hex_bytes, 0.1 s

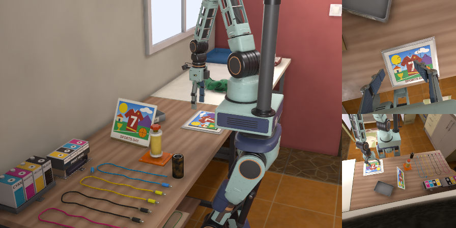R 123 674 1816, 0 100 1, 40 0 92, 96. Base. Camera 795, 0 37 93, 100 1 0

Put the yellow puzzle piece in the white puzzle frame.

7D38487B98117F47FD03F800800800
